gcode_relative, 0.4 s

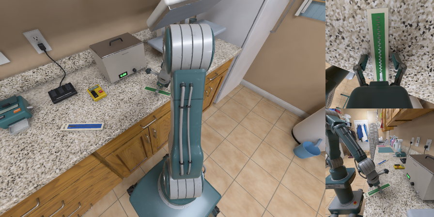R 443 -253 10, 29 15 -95, 47 -88 0, 55. Base. Camera -3 104 575, 46 -40 -79, -66 -75 0

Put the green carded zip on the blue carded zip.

G91 G1 X-0.5 Y-0.3 Z0.0 A0.0 B0.0 C0.0 S33.1
